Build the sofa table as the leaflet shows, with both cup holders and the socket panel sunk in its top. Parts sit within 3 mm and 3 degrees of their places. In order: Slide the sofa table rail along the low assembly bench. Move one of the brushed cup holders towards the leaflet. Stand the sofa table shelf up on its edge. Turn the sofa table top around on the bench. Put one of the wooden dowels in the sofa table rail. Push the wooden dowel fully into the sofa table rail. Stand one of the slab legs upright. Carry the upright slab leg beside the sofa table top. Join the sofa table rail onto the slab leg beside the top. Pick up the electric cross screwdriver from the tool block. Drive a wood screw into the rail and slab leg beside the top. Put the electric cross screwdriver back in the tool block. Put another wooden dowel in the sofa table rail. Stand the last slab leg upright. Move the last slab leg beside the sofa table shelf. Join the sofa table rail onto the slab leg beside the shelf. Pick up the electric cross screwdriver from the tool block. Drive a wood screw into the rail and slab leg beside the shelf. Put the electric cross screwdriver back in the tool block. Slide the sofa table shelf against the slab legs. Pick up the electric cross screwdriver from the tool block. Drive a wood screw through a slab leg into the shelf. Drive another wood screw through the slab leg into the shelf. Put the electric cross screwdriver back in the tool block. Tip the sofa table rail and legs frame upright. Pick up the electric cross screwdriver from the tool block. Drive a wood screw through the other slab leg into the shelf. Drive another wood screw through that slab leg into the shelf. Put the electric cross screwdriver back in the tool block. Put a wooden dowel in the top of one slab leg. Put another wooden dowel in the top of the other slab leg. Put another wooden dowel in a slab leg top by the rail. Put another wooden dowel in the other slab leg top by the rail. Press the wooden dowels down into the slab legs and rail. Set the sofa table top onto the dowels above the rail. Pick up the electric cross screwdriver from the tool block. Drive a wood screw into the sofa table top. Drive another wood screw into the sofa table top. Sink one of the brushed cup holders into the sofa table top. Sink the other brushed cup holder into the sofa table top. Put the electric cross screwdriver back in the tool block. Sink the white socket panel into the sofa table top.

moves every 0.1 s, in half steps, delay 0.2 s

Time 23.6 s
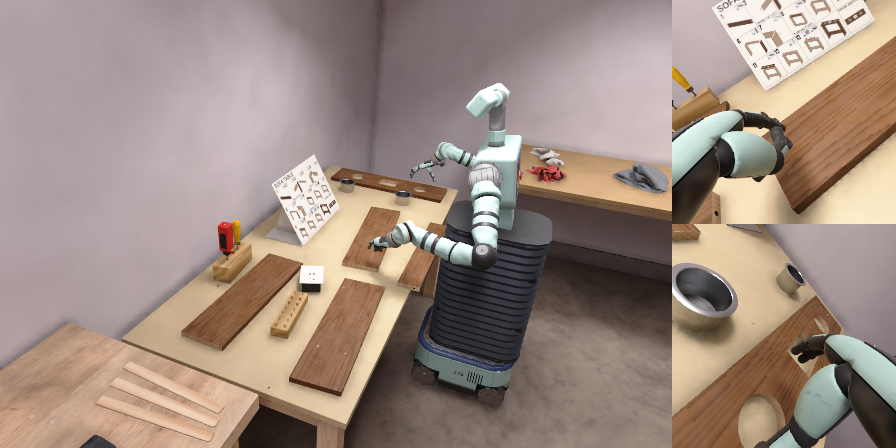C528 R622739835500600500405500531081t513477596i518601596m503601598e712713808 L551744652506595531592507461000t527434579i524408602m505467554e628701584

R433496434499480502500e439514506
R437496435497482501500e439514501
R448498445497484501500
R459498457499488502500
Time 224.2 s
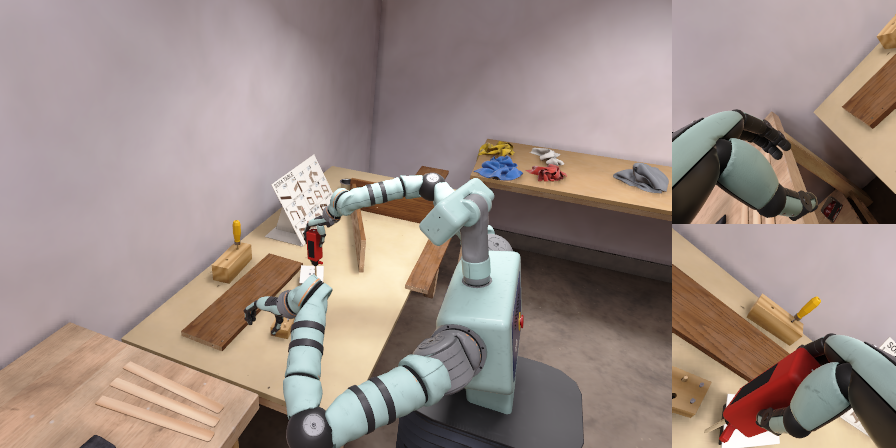C528 R486705603496600494417500555038t512516604i518568606m503565606e581647599 L458690477476597510588526461049t513491604i518430605m503430606e492680394

hold
hold
hold
hold
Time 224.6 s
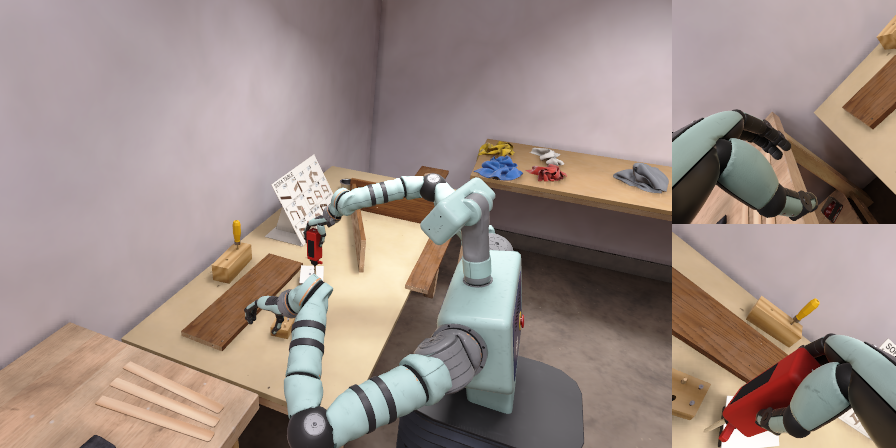C528 R486704603495600494416500555038t512516604i517568606m503565606e582647599 L458690477476597510588526461049t513491604i518430605m503430606e492679393

R504494501
hold
hold
hold
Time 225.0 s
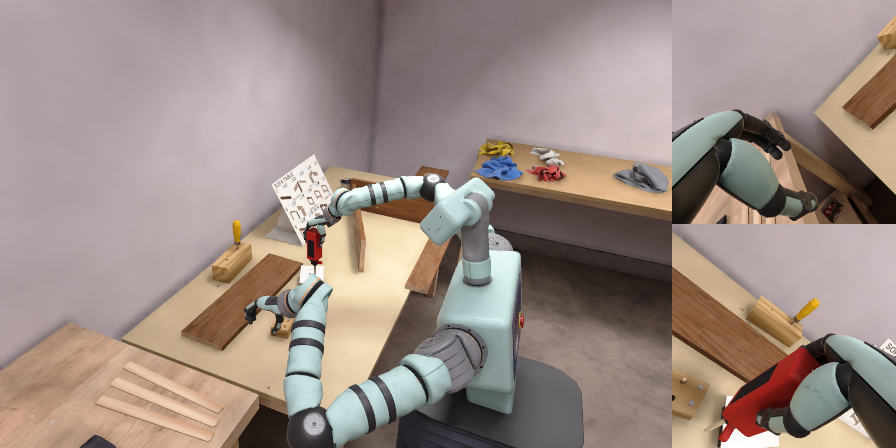C528 R486704604495600494416500555038t512516604i517568606m503565606e582647599 L458690478476597510588526461049t513491604i518430605m503430606e492679393

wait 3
Rt503526492
hold
hold
R503484497
R506470496e500486494
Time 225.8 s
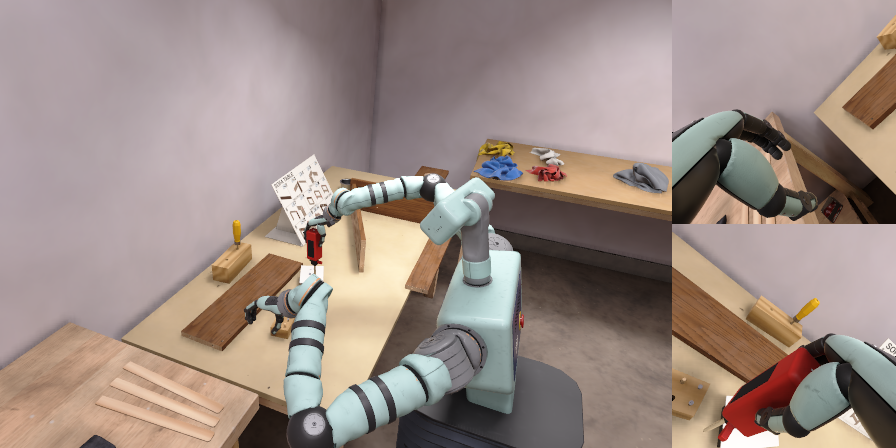C528 R486704604495600494416500555038t513516605i517568606m503565606e582647599 L458690478476597510588526461049t513491604i518430605m503430606e492679393

R510454495e503472490
R513438494e508464488
R518420491e514464490
R525408489
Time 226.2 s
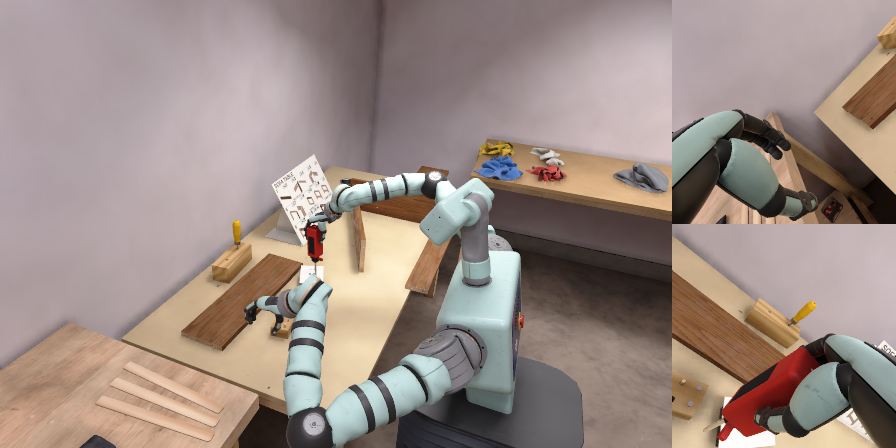C528 R487699603495600494416500555038t514516605i517568606m503565606e583643598 L458690478476597510588526461049t513491604i518430605m503430606e492679394

R532402487
R537402484
R538406485
R537410483t500526492
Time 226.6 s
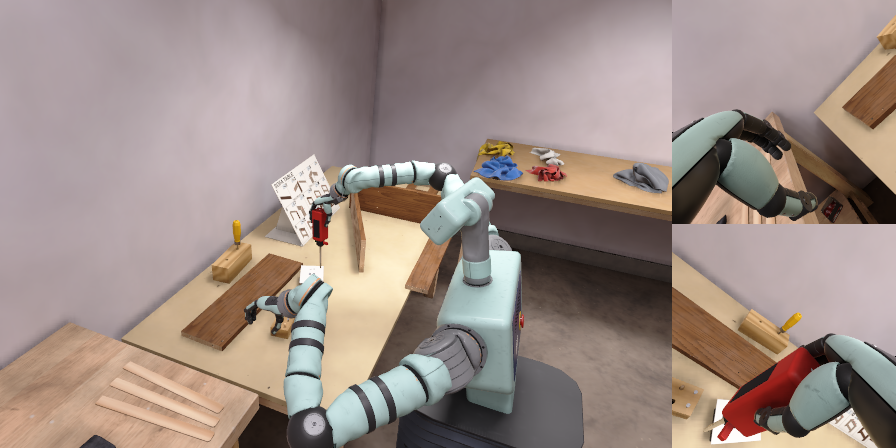C528 R492681601495600494416499555038t514516605i517568606m503565606e589635597 L458690478476597510588526461049t513491604i518430605m503430606e492679393

R535420484e516488497
R530434486e509496499
R521454492
R513468494
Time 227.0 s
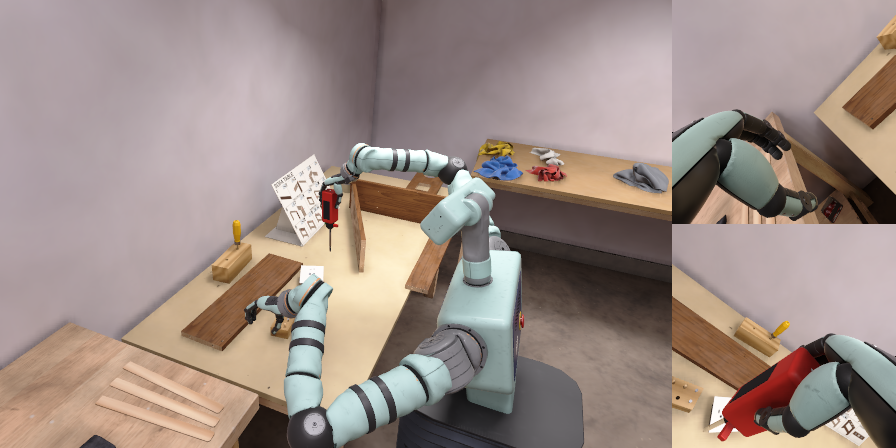C528 R499662598495600494416499555038t514516605i517568606m503565606e595631596 L458690477476597510588526461049t513491604i518430605m503430606e492680394

R508482496
hold
R503494499
hold
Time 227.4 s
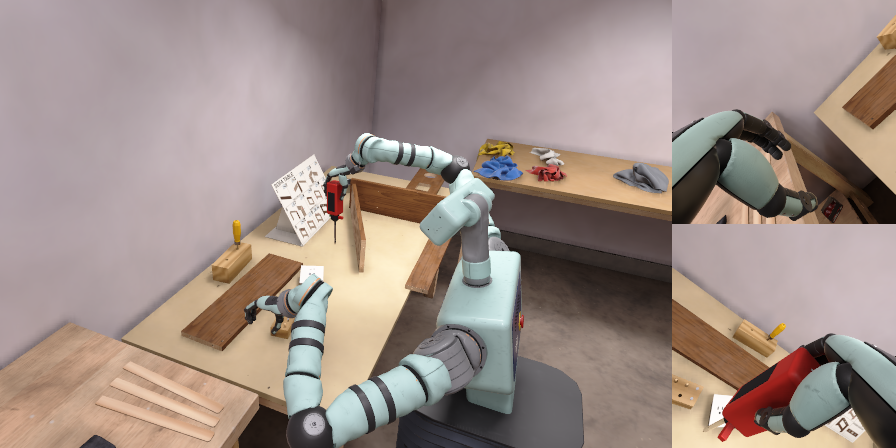C528 R502656597495600493416500555038t513516605i517568606m503565606e596630596 L458690478476597510588526461049t513491604i518430605m503430606e492680394

hold
R515492507
R539482527
R575474554e560508517
R607478572e587516522
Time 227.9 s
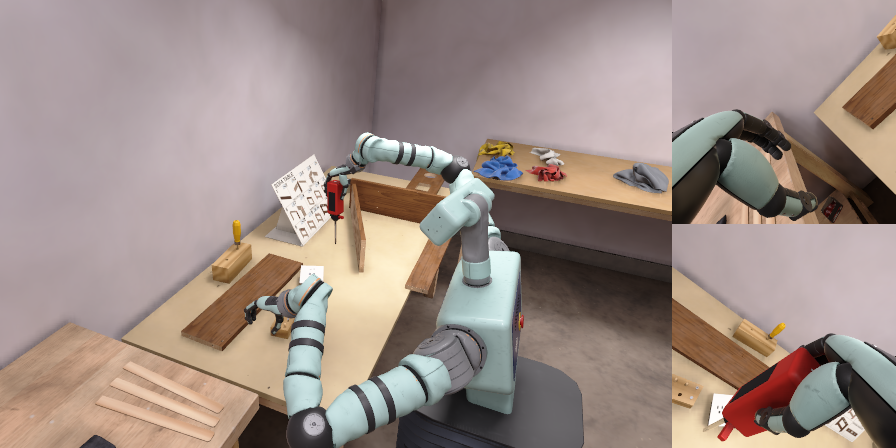C528 R503655598495600494416500555038t513516605i517568606m503565606e597630596 L458690478476597510588526461049t513491604i518430605m503430606e492680394

R630494580500498500500e603536527
R633518570501494498500e604562529
R617546548501486498500e591586530
R587568522499478497500e567602526
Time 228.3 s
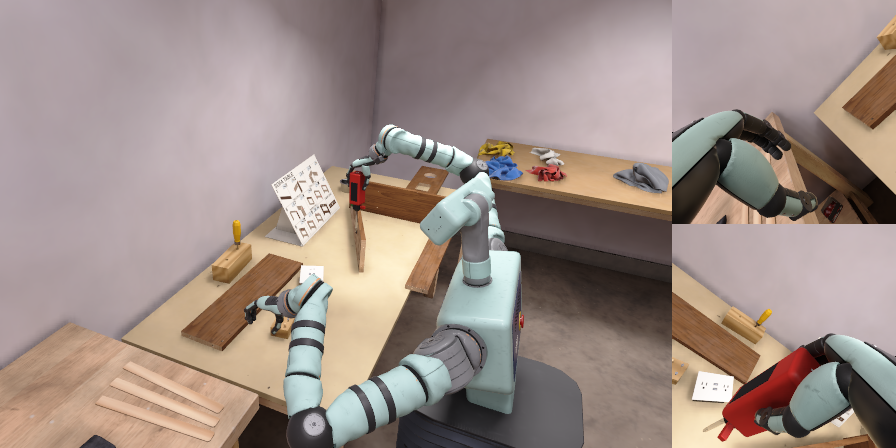C528 R525653612494600494416499555038t513516605i517568606m503565606e617635601 L458690478476597510588526461049t513491604i518430605m503430606e492679393

R558576496499470496500e539608523
R528568478499468496500e513596519
R511552472499474497500e498568512
R504528476500482500500e498540506
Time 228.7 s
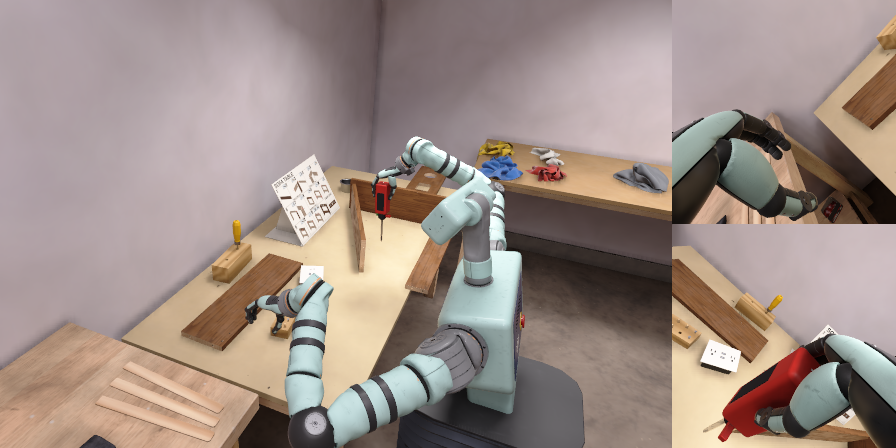C528 R545667619496600493409499541038t513516605i517568606m503565606e633658608 L459690478476597510588526461049t513491604i518430605m503430606e492680394

R502508486e495514503
hold
hold
hold
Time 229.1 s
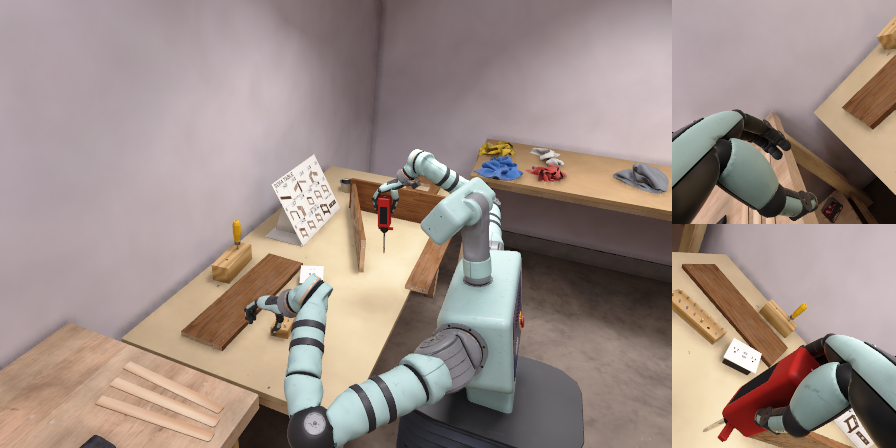C528 R546675615497600493404499528038t513516605i517568606m503565606e633670609 L458690478476597510588526461049t513491604i518430605m503430606e492680394

Rt499526492
R503494497500498500500
hold
R497498501500502500500
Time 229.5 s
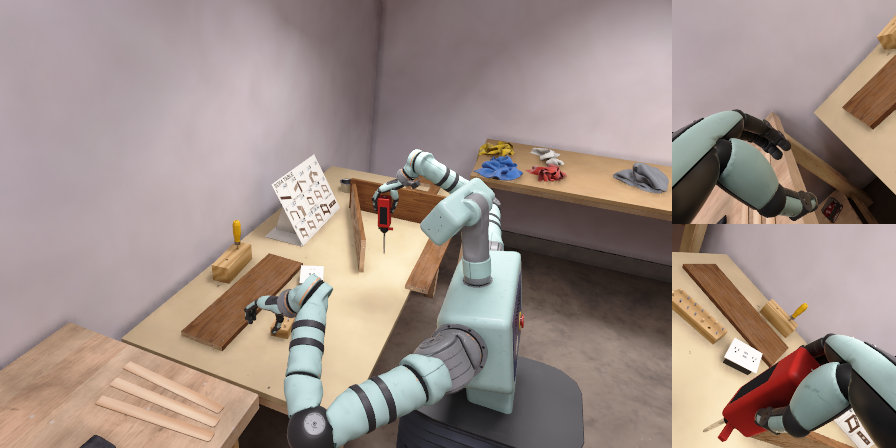C528 R546675615497600493404500528038t513516604i517568606m503565606e633669609 L458690478476597510588526461049t513491604i518430605m503430606e492680394

R491504508500506500500e488502505
R484508516502510501500e480512508
R475516519504512501500e472522510 Le499504504
R462522519504512501500e463530511
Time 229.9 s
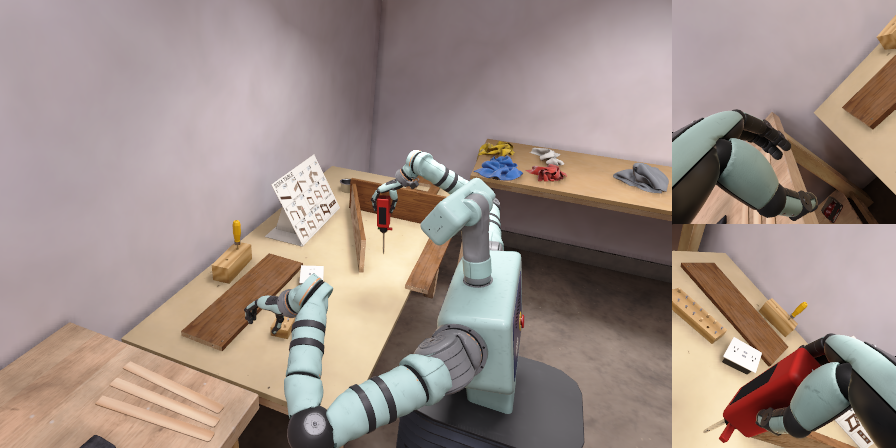C528 R545676616498600492404500529038t512516604i517568606m503565606e632670610 L459690478476597510588526461049t513491604i518430605m503430606e492680394

R449524515503512503500t502525493e448532512
R434528508503510503500e433534512
R417528496505508504500e419534510
R401524481505506504500e406532505
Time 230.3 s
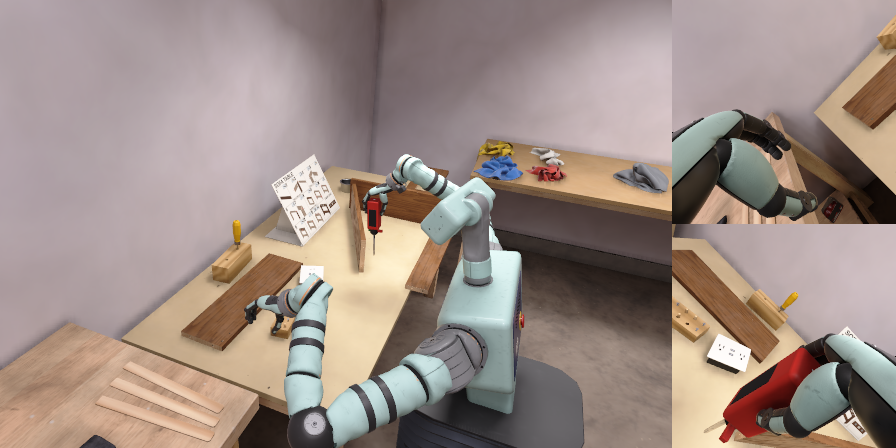C528 R536682621496600495407499538038t512516604i517568606m503565606e623675612 L459690478476597510588526461049t513491604i518430605m503430606e492680394

R388518464505504504500e389526500
R380504449507500504500e383514492
R379492433507498504500e382496483
R387478426504498506500e388480476
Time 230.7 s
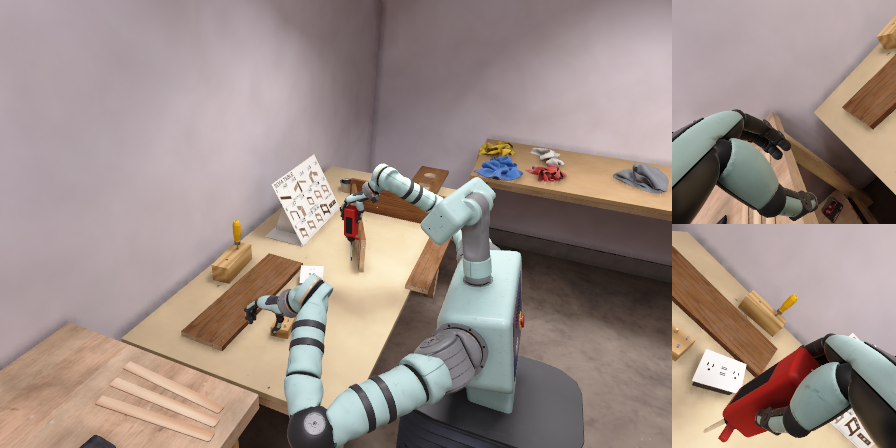C528 R514689618495600497409497542038t513516605i517568606m503565606e603681613 L459690478476597510588526461049t513491604i518430605m503430606e492680394

R400468426504498506500e400470472
R417464431504498506500e415464470
R435462441503498505500e433464472
R454466454503498503500e451470476
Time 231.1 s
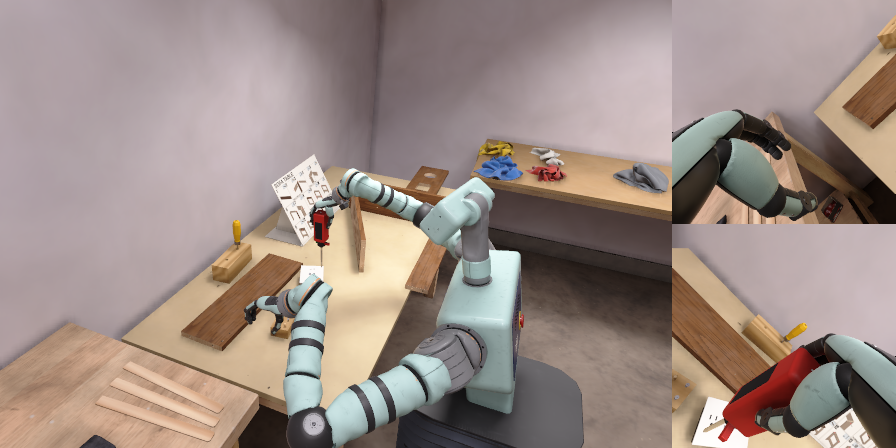C528 R489687604494600501409494541038t513516605i517568606m503565606e578677609 L458690478476597510588526461049t513491604i518430605m503430606e492680394

R472474470e468478483
R488482484
hold
hold
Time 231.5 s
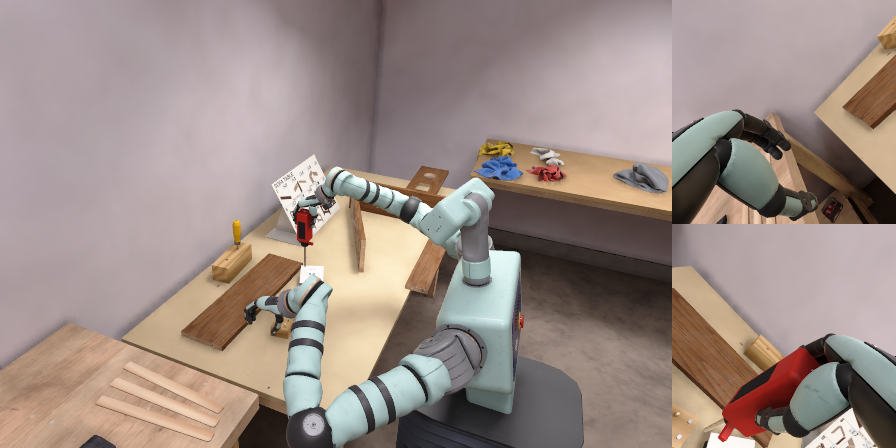C528 R477681594493600503409492540038t513516605i517568606m503565606e567669604 L458690477476597510588526461049t513491604i518430605m503430606e492680394

hold
hold
R503508499499500502500
R503522499
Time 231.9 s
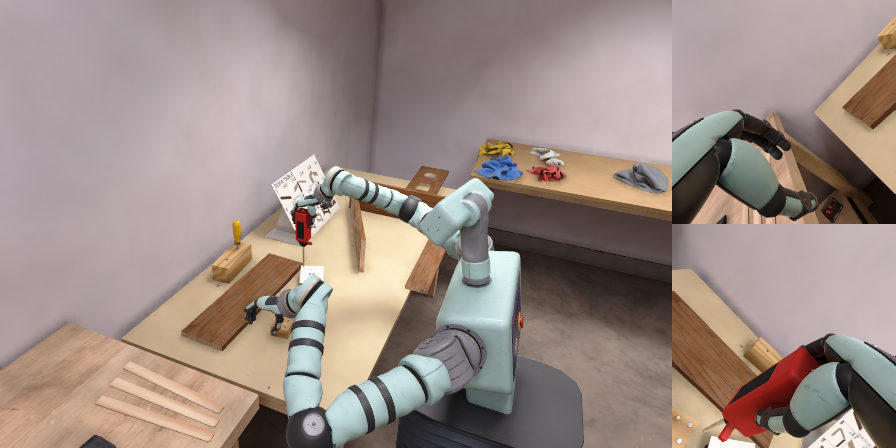C528 R477680593492600503409492540038t513516605i517568606m503565606e567669603 L458690478476597510588526461049t513491604i518430605m503430606e492680394

R503542499
R503560499
R504566499
R504564499
